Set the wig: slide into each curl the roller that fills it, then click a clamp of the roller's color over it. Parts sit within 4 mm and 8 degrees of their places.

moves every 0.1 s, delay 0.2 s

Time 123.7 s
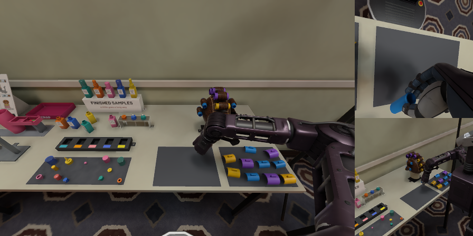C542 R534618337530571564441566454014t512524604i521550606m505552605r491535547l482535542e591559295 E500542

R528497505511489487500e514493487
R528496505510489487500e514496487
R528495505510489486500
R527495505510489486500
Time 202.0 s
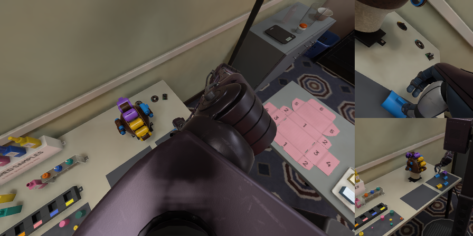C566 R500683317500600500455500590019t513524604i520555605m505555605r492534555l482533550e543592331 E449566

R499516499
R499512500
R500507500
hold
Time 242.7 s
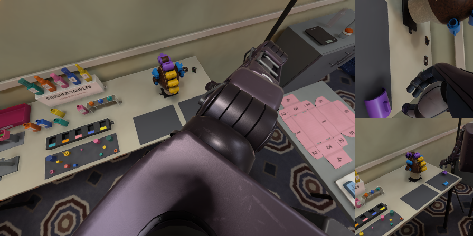C566 R559675379538586533426507567018t512524604i520555605m505555605r492533555l482533550e566571330 E449566

R510509504496514510500
R507511503497510508500
R503510500
R499507499
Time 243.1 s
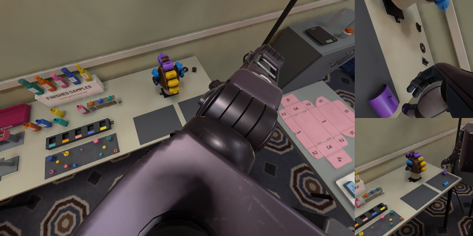C566 R563678381531593522439501579018t512524604i520555605m505555605r492533555l482533550e566574329 E449566

R498503499
hold
hold
hold
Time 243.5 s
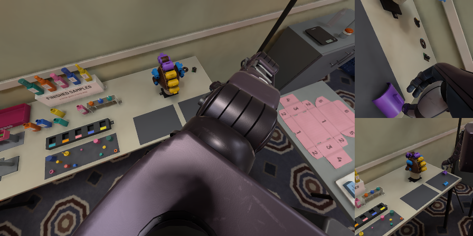C566 R564681381528594520442500582018t512524604i520555605m505555605r492533555l482533550e565578328 E449566

R499506499
R499513499500501500500
R499515499
R498512500
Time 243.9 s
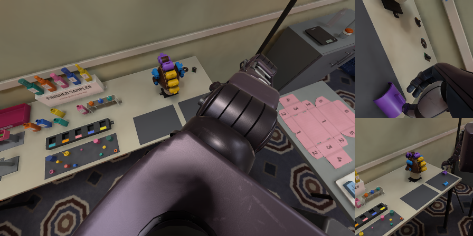C566 R564683381528594520442500582018t512524604i520555605m505555605r492533555l482533550e564580327 E449566

R498506500
R499502499
hold
R499499498
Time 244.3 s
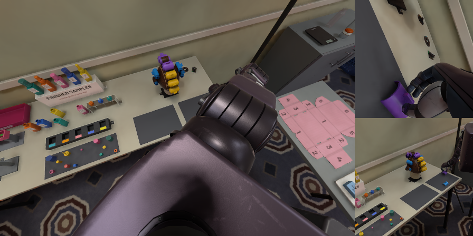C566 R564688381528594519443500582018t512524604i520555605m505555605r492533555l482533550e562586325 E449566

hold
hold
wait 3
R498498498
hold
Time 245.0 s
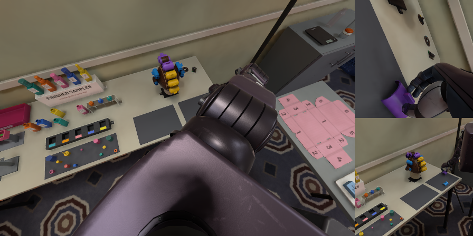C566 R564688381528594519443500582018t512524604i520555605m505555605r492533555l482533550e562586325 E449566

hold
hold
Rt500505500i500495500m500496500
hold
Rt500505500i500495500m500496500
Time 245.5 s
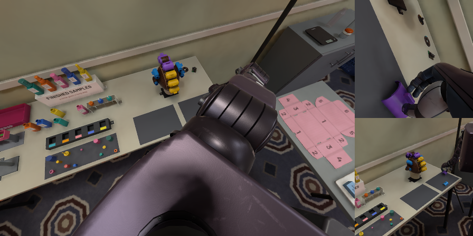C566 R564687381528594519443500582018t512524604i520555605m505554605r492533555l482533550e562586325 E449566

Rt500504500i500495500m500496500
Rt500504500i500495500m500496500
Rt500499500i500499500m500496501
Ri500500499m500496500
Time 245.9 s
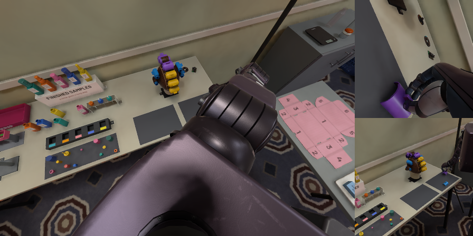C566 R564687381528594519443500582007t512529605i520549606m505549605r492533555l482533550e562586325 E449566

Rm500495500
Rt501507499i499495499m500498499
Rt502516495i499491498m500496497r500501498l501500498
Rt503523491i498488496m499493495r500500497
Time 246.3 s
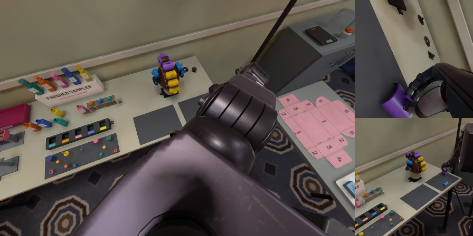C566 R564687381528594519443500582006t512528605i520548605m505544606r492533555l482533550e562586325 E449566

Rl501500498
R498495499i497487494r500500498l501500498
R497485500m500492495r500500498
R489472506500501499500i497488495m500490495r500500498l500500498
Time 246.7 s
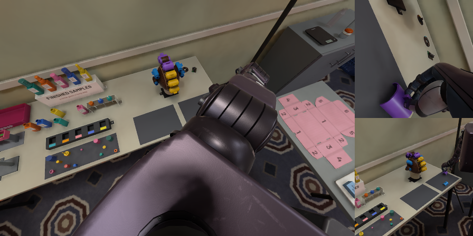C566 R564687381528594520443500582002t513531604i521548606m504545605r492533552l483533548e562586325 E449566

R477462513501502499500i497491497r500500498l500500498
R467458518501504499500
R463457520500505498500i498491496r499501498l500500498
R462458520500505498500
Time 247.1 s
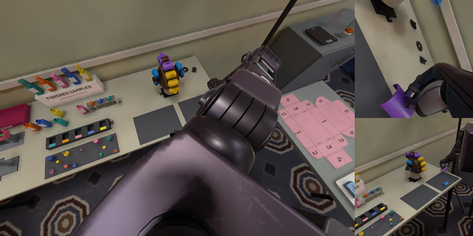C566 R556673386530593520445500584000t512532604i519545606m504545605r492533550l483533546e564571331 E449566

R463458520500504499500
R464459519499504499500
R463459519499504499500
R462459519498504499500t502519492i498490496r500501499l500501499
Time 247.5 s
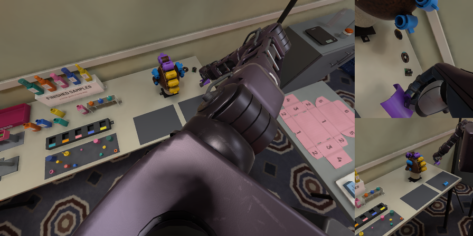C566 R543658393532593518450501587000t513532604i520545605m504545605r491534548l482533544e564562335 E449566

R461459519497503499500
R460459518496503498500
R460460517495503498500
R459461516494503498500
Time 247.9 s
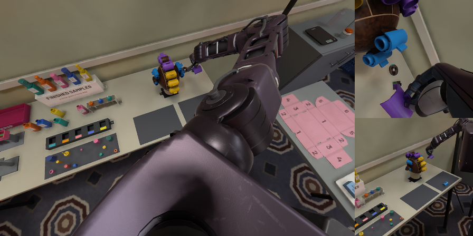C566 R525638402535593512456505590000t513532604i520545605m504545605r492535547l482534543e560558337 E449566

R457462515494503499500e471503513
R455464512494503498500
R452466510493502498500
R449474505492502497500
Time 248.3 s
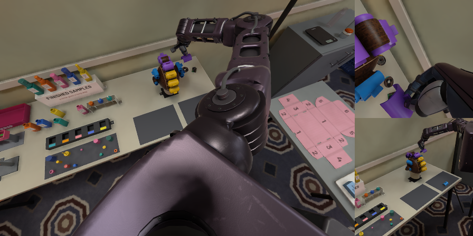C566 R510625408537593503460513591000t513532604i520545605m504545605r492535547l482534543e553559341 E449566

R448483500492503497500
R454494494492503496500t501519492i497490495r500501499l500501500
R463503490493502497500
R476509489496501498500e472502501
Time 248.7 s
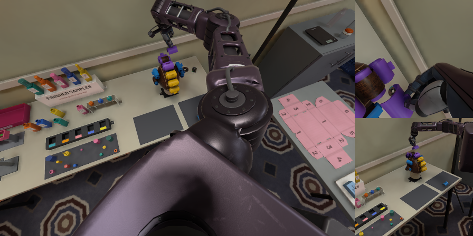C566 R488615409541591489464527589000t512532604i520545605m504545605r492535547l482534543e527561347 E449566

R490510492499501499500e489499500
R499508495e497498501
hold
hold
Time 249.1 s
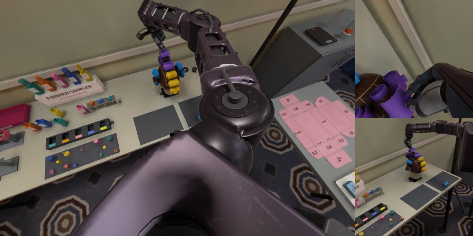C566 R481619406543589485466531589000t512532604i519545605m504545605r492536547l482535543e520562347 E449566

hold
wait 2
R501499498
R502499498
hold
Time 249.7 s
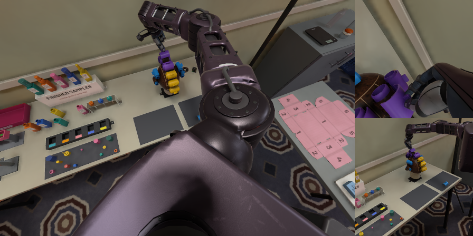C566 R481620406543589485466531589000t512532604i519545605m504545605r492536547l482535543e520561347 E449566

hold
hold
R500500498502499503500
R501501497505499507500
R502502497506499509500
